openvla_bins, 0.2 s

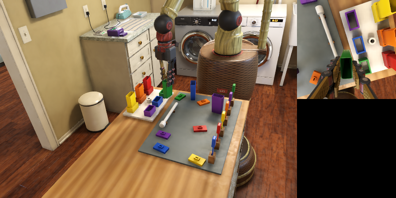R 93 -91 1189, 10 85 52, -75 -28 61, 25. Base. Camera 708, -10 -84 -53

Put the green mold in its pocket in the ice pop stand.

119 105 163 124 100 111 38 128 128 128
